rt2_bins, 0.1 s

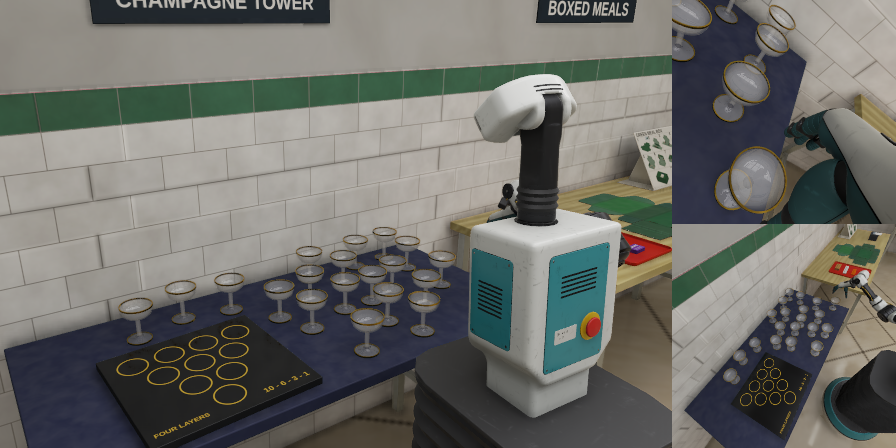R 584 -515 180, 0 0 -100, 100 0 0, 96, tips 15 -12 123, 21 106 124, 4 106 125, -13 107 122, -28 104 102. Base. Camera -599 729 825, 82 -47 -33, -49 -87 0

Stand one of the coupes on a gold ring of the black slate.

0 128 128 124 128 128 128 0 128 128 128 128 128 128 128 128 128 128 128 128 128 128 128 128 128 128
